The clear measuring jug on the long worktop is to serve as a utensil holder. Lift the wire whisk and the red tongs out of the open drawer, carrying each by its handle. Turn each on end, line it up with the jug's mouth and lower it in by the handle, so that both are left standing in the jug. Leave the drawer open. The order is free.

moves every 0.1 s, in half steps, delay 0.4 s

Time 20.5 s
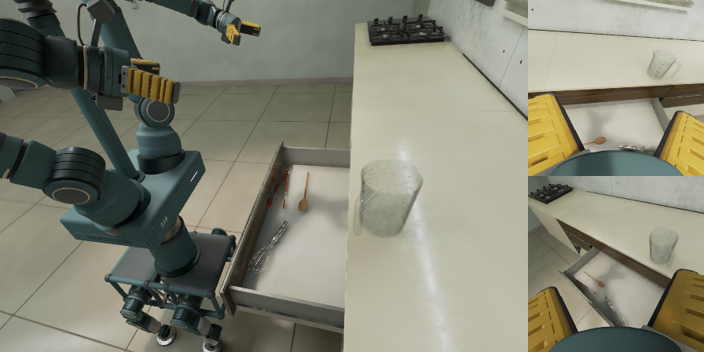C538 R453536366576544548552504415087e331514342 L481548503578541453449498414087e379498480

hold
L503506501
L506514504500500500494
L513530509501502502500
L518548516503506503487
L524566520509514505500
L531582523513522509483
L533592524517528512500
L533598524519530513485
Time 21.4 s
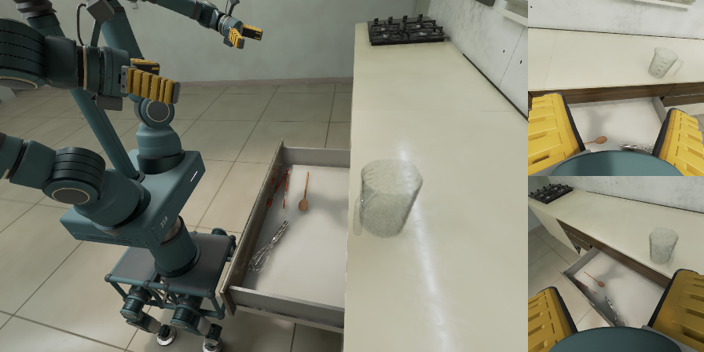C538 R453536366576544548552504415087e331514342 L483552505577542452448498415078e382498482

L531596523519530513500
L528598522517532514495
L527596521517530514500
L527600521519530513500
L524598520519530513500
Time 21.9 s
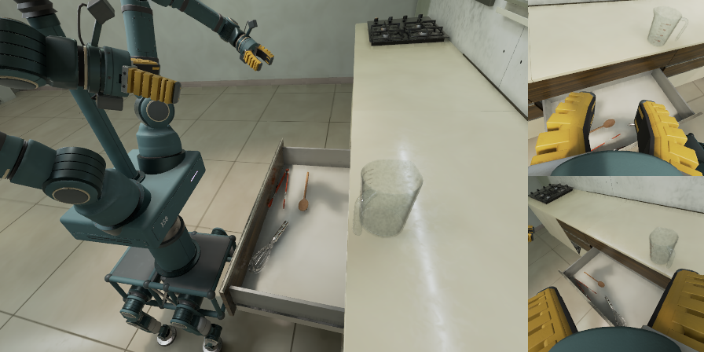C538 R453536366576544548552504415087e331514342 L491575511561555443430504429043e401501496

L522600519519530513500
L522600519520530515500
L523600516520532515500
L522600514519532513500
L518600516519530513500
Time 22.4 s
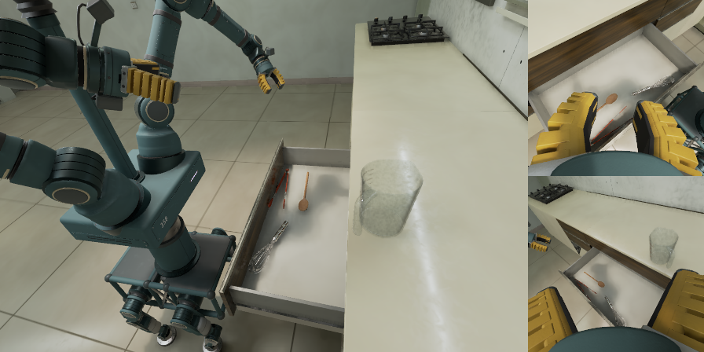C538 R453536366576544548552504415087e331514342 L498601516536571439412504452040e424512509

L517602514519530513500
L517600512519530513500e562570507
L517600512519532513500
L515600513519532513500
L514602511519530513500
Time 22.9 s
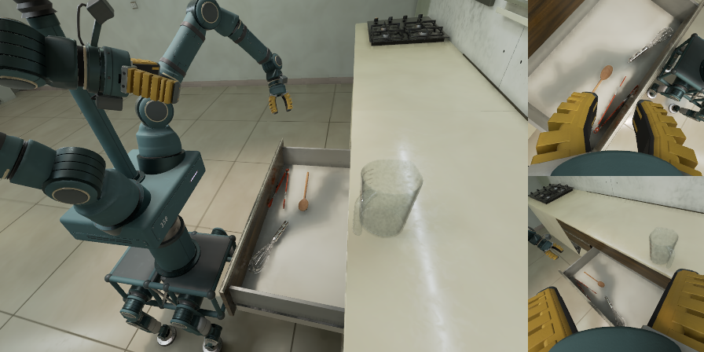C538 R453536366576544548552504415087e331514342 L503629521509584446402498480040e444529514

L513602509521530512500
L511600510520530511500
L511600510518530511500
L510590508513522509500
L509576505510514507500
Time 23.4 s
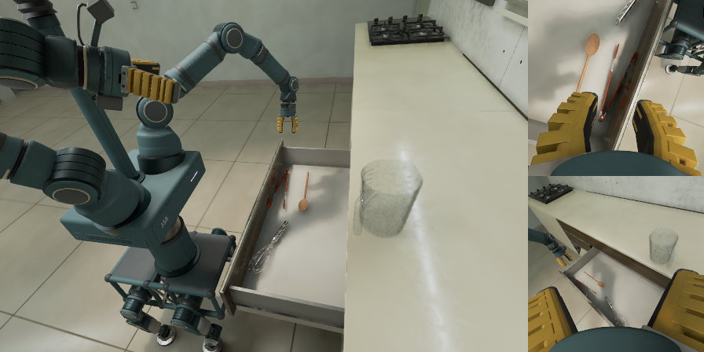C538 R453536366576544548552504415087e331514342 L508656524485591462401486507040e461549514

L504556505505508502500
L503538503504504500500
L502520504
hold
hold
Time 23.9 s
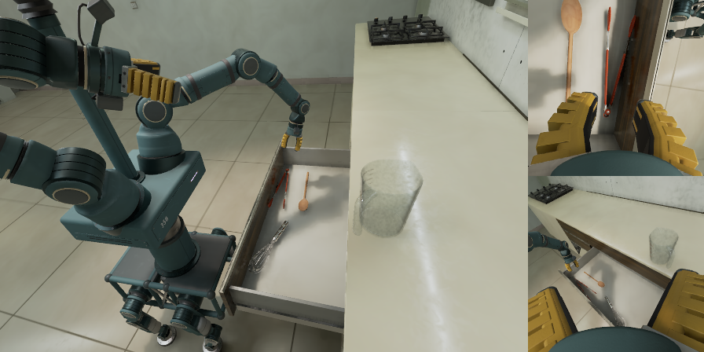C538 R453536366576544548552504415087e331514342 L510681526470593479406476526040e473574508

hold
hold
L500508500500500500496
L497518499
L496536500
L494554501
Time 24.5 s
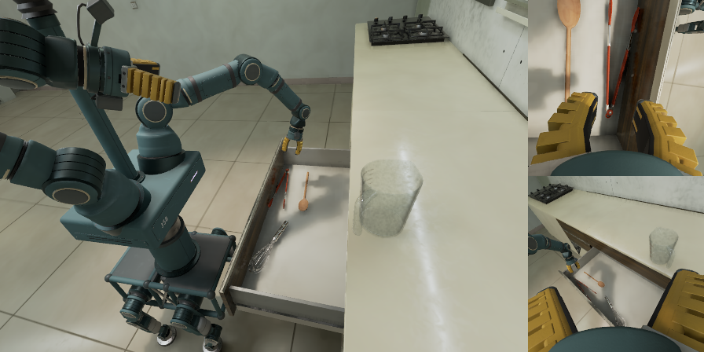C538 R453536366576544548552504415087e331514342 L510683526471593480406476526040e474576508

L489572501
L484584503498498501500
L478590504
L474586505
L478572504
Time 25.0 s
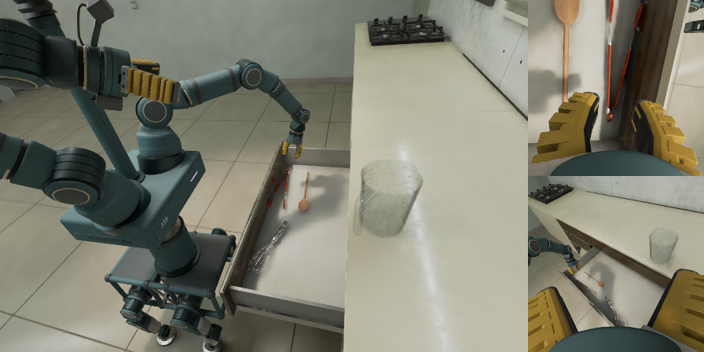C538 R453536366576544548552504415087e331514342 L509692526470593480406476526038e474586509

L481558502
L489542501
L494528501
L498512501
L498502501
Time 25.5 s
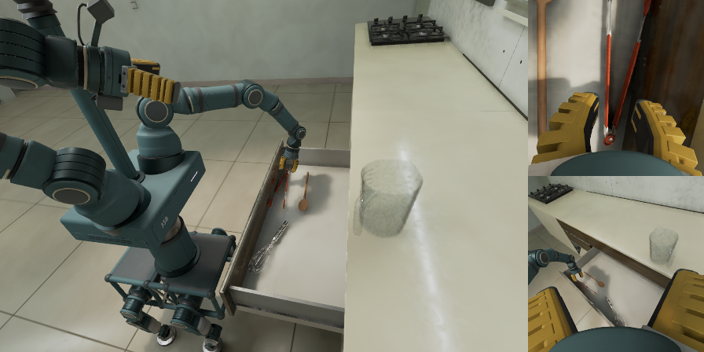C538 R453536366576544548552504415087e331514342 L504712527470593479406476525038e472602510

hold
hold
L498508501
L494518501
L489534501502502499500
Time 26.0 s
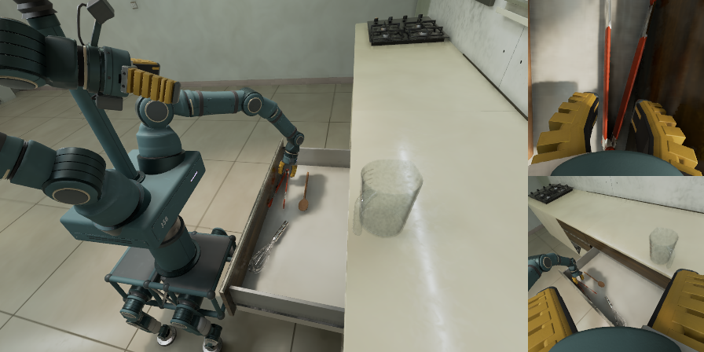C538 R453536366576544548552504415087e331514342 L502718528470593479406476525038e471608510

L492546502501502497500
L490548502
L491542504
L495530503
L497526499
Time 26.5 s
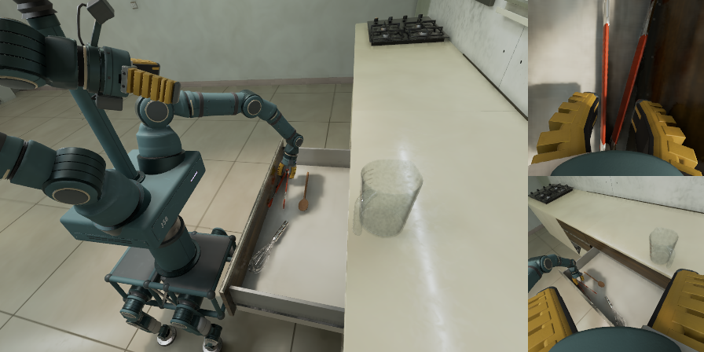C538 R453536366576544548552504415087e331514342 L501723528471593480406476526038e469614509

hold
hold
L496520500499500498507
hold
hold
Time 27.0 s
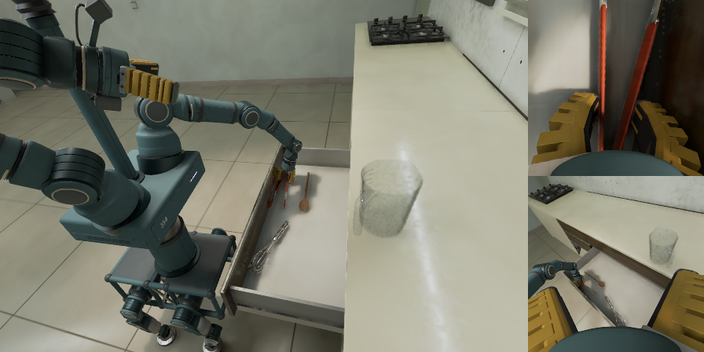C538 R452536366576544548552504415087e331514342 L500730528470593480406476526038e466622508

hold
hold
hold
L496508500500500496490
L496498500
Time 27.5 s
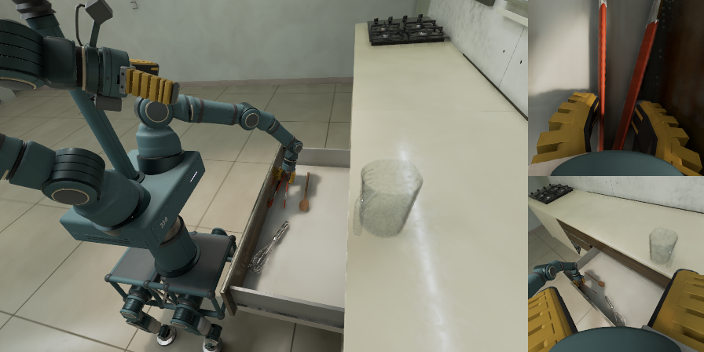C538 R452536366576544548552504415087e331514342 L500730528469593480407475526038e466623508

L496498500
L497498499
L499500498500500500490
L500502500500500500490
L500502500500500500490
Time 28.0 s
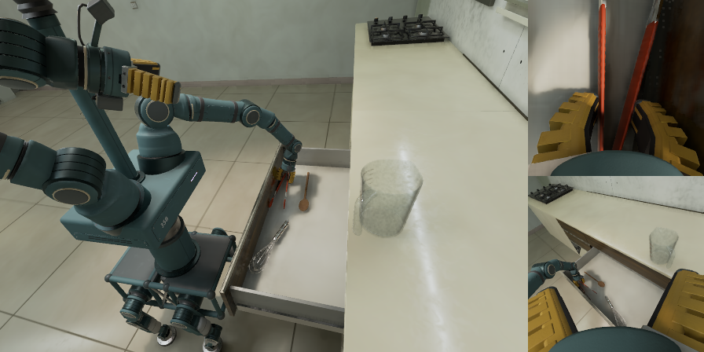C538 R453536366576544548552504415087e331514342 L500729528471593480406476526036e467620509

L500502500500498500490
L500502500500498500490
L500502500500500500490
L498500501500500500493
L499500503500500500493
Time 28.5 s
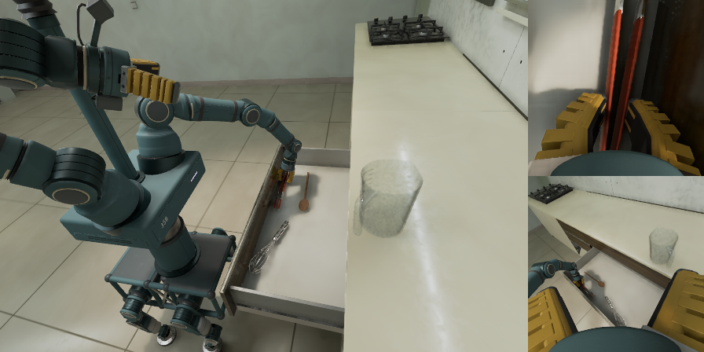C538 R453536366576544548552504415087e331514342 L499729528471593479406476526021e467619509

L498502501500500500494
L500502500502500499495
L500502500500500500495
hold
hold
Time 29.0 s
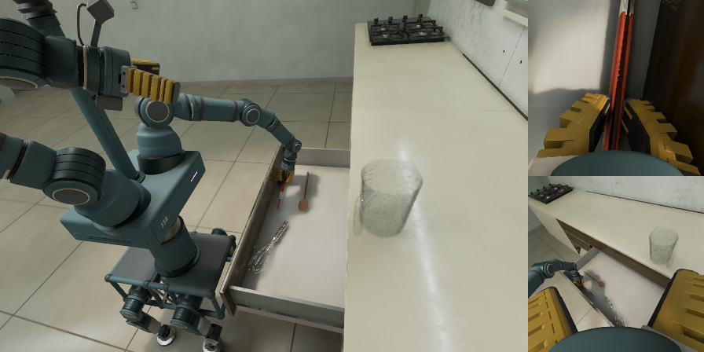C538 R453536366576544548552504415087e331514342 L499729528471593479406477526013e467619509

hold
hold
hold
hold
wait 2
L504500498500502496510
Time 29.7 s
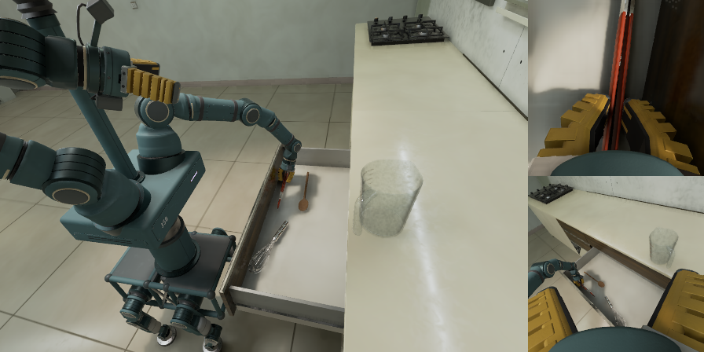C538 R453536366576544548552504415087e331514342 L499729528471594479406477525012e467619509

L511498495497502488507
L519496493493502481500
L521496493494500478536
L519498493495500480500
L515500493495500485500
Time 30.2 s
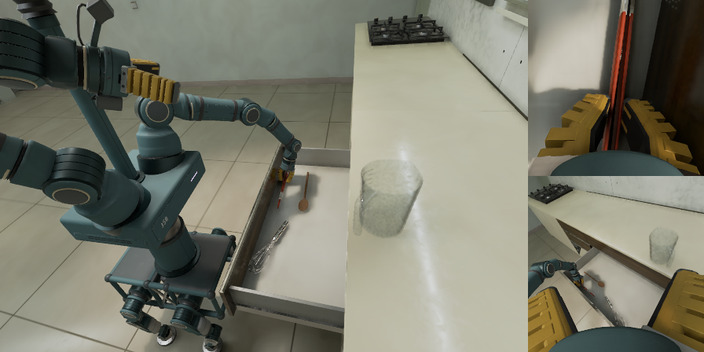C538 R453536366576544548552504415087e331514342 L500729528472594479406478525012e468618509

hold
L502498499
hold
L500502500
L500512500
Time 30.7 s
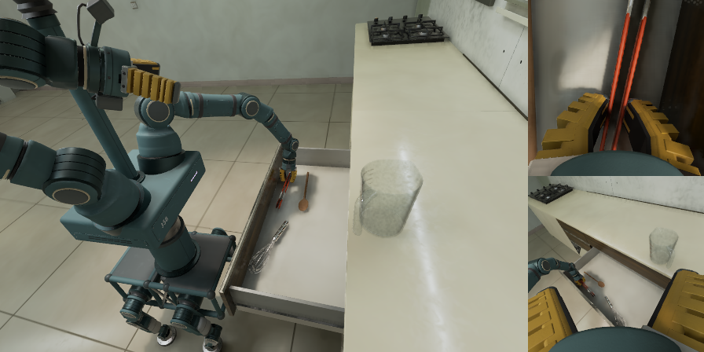C538 R453536366576544548552504415087e331514342 L504728526488596475404496527031e467613514

L498520501
L498522501
L500516500499500498500
hold
L500504500
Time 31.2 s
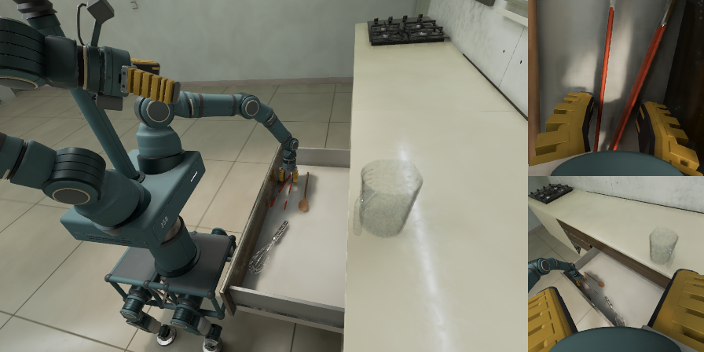C538 R453536366576544548552504415087e331514342 L504729526489596474404496527046e466614513

hold
hold
L500500500501500502491
L500498500501500502460
L500496500501500502460
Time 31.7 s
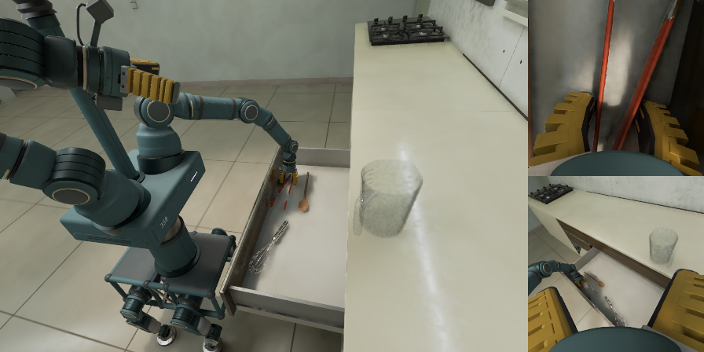C538 R453536366576544548552504415087e331514342 L504732526490596474404497527046e465618513

L500498500500500500460
L500498500500500500466
hold
hold
hold
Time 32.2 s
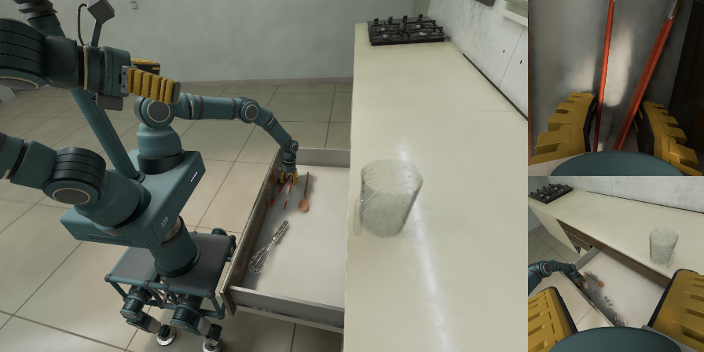C538 R453536366576544548552504415087e331514342 L504732526489596474404496527035e465618513

hold
L499488498
L499476498
L502464499
L502456499
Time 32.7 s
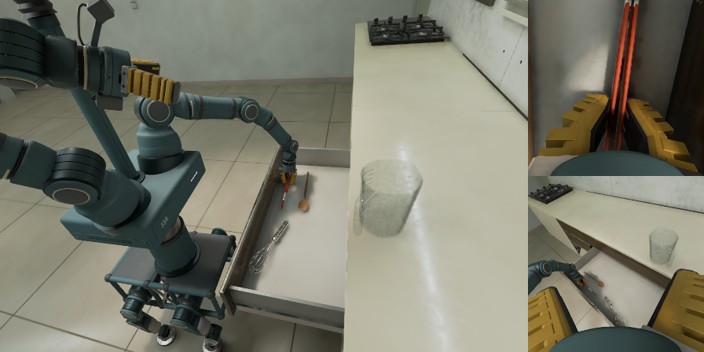C538 R453536366576544548552504415087e331514342 L504732526489596474404496527011e465618513

L503436497
L503416492
L505400487499502498500
L506396484500504496500
L508392479500508491500
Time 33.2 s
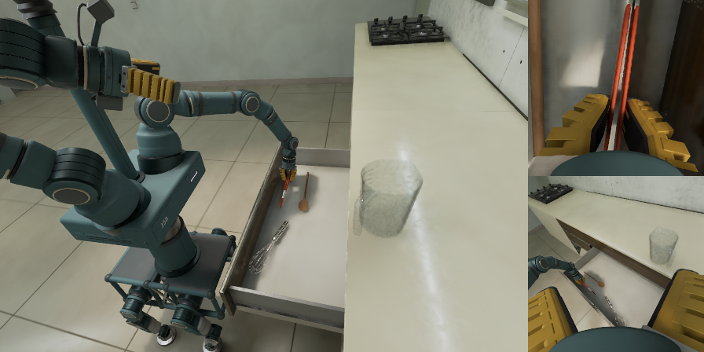C538 R453536366576544548552504415087e331514342 L505724526489596475404496527011e468605515

L507388477501512488500
L508390474502514486500
L509392472501516484500
L512392468502520481500
L512396468505522478500
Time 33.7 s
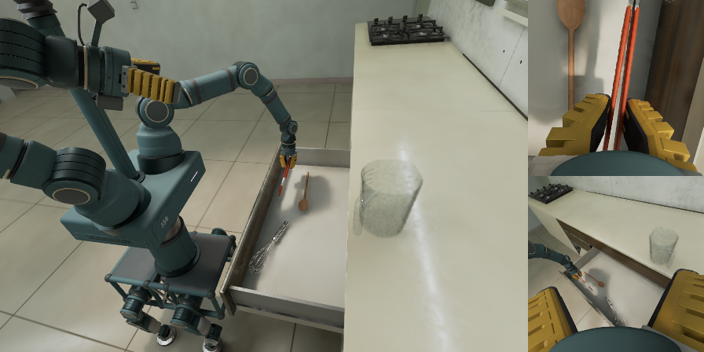C538 R453536366576544548552504415087e331514342 L506700522493597476405500530011e470580516

L513396466505524473500
L512398464504526474500
L514398463504526474500
L516398462505526473500
L515400460505526473500
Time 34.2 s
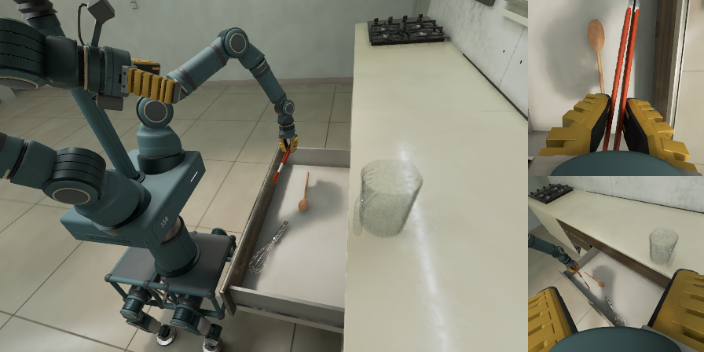C538 R453536366576544548552504415087e331514342 L508671515506598480412514545011e463551513

L514402458505526473500
L516404458504526474500
L517404455504524474500
L518406452505524473500
L519406450505526473500
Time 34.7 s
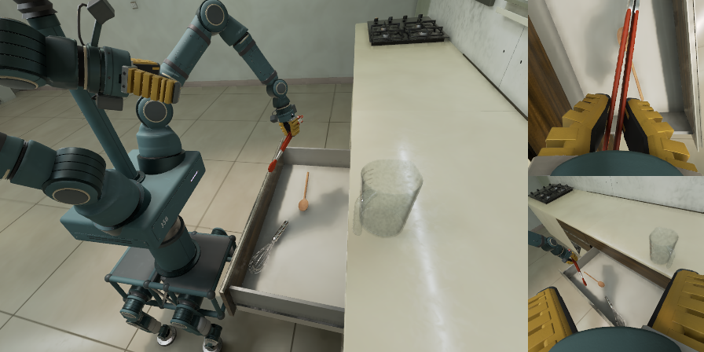C538 R453536366576544548552504415087e331514342 L512642503527594481434533567011e446527509

L520408447505526472500
L519412445503526472500
L522410442505526473500
L523412439505526473500
L524414436505526473500
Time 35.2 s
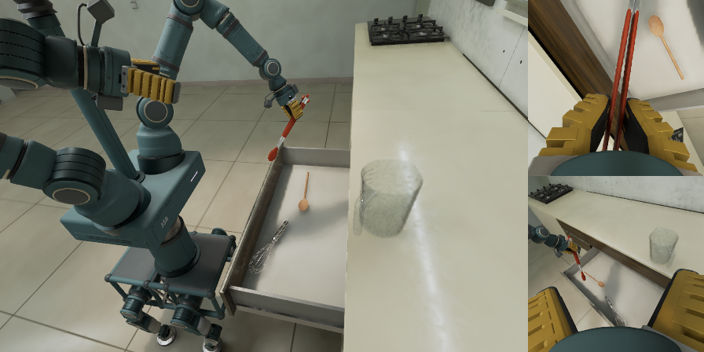C538 R453536366576544548552504415087e331514342 L516618492544587478458541581011e435517507

L523416435505526472500e478488499
L524420432505524472500e486494502
L526422431505524473500e493496499
L528424426505526473500e500500496
L527428424505526473500
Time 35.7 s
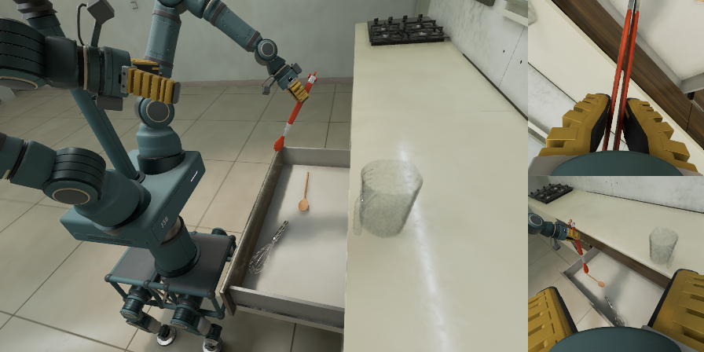C538 R453536366576544548552504415087e331514342 L522595476558576470490544589011e425510504

L529428420505526472500
L529430419505526472500
L530436416505526473500
L531440413505526473500
L532444411505526472500
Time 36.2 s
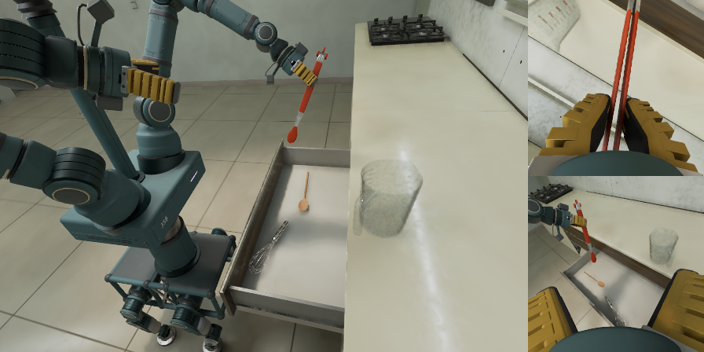C538 R453536366576544548552504415087e331514342 L529573455568560458524536590011e424509503

L532448411505526472500
L532454412504524474500
L531460413504522476500
L524470427505516482500
L518478443503512488500
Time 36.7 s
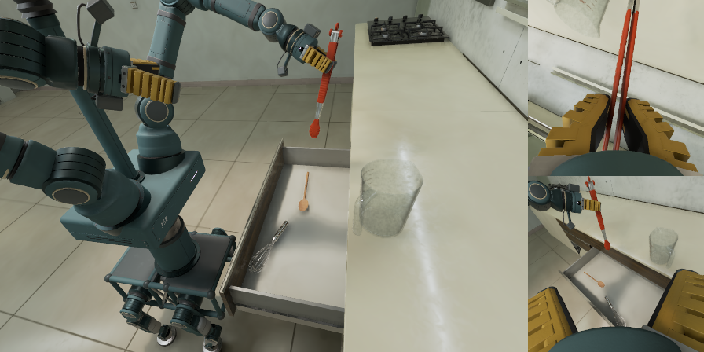C538 R453536366576544548552504415087e331514342 L536558435569546445550524583011e431512502

L513486461500508491500
L512492473499506494500
L507496486
L501496493
hold
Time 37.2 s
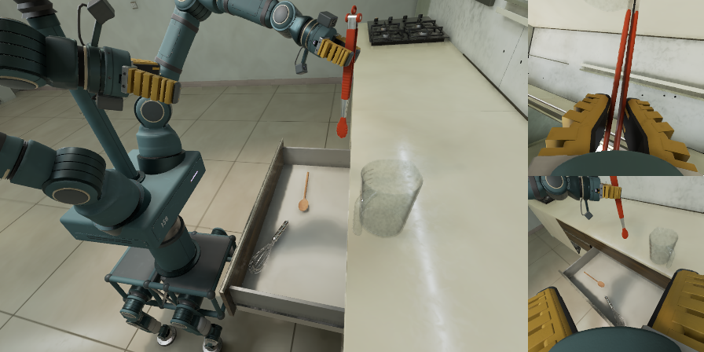C538 R453536366576544548552504415087e331514342 L543548413566535434568509573011e445517495

hold
hold
hold
L503498492
L508494479502500499500
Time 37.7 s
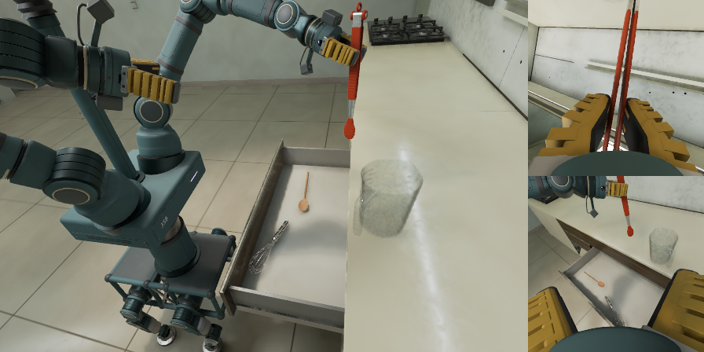C538 R453536366576544548552504415087e331514342 L544547410566534432570508571011e446518494

L518488457
L525484440502502499500
L531480420504504498500
L534482407505506497500
L535484403505508497500
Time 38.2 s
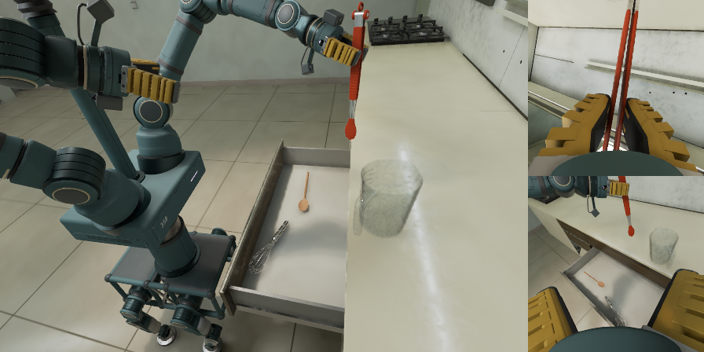C538 R453536367576544548552504415087e331514342 L545547408566534433570507571011e447518492

L532494406505508496500
L529508419505506496500
L525522434
L519540454502502499500
L512556473
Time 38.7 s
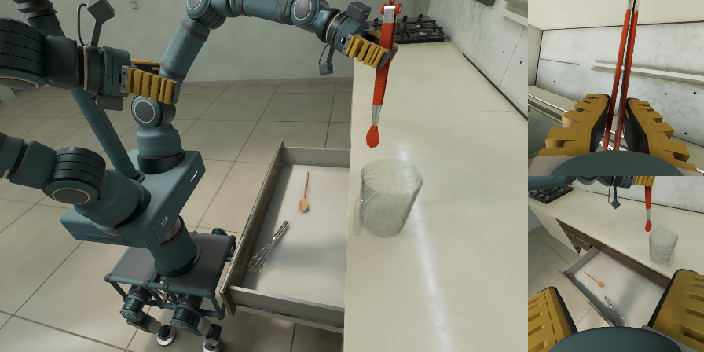C538 R453536366576544548552504415087e331514343 L554543387563536431573504568011e457521473

L509566487503500501500
L508568490504500505500
L510568489507500506500
L515568484509500509500
L518566481511500510500
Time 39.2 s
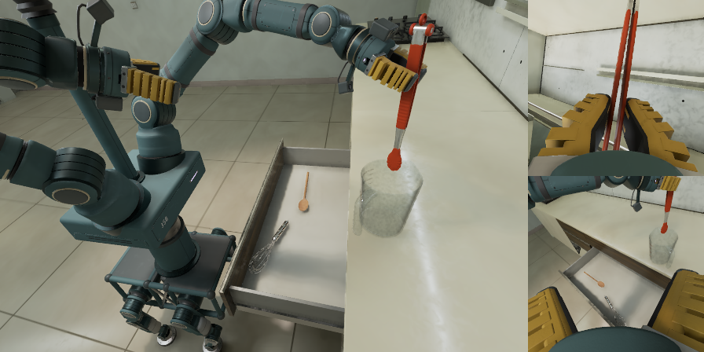C538 R453536366576544548552504415087e331514342 L560552371561537430575501566011e466530459

L517564479511500510500
L517562479510500508500
L516558482510500508500
L512552488508500507500
L509546491507498506500
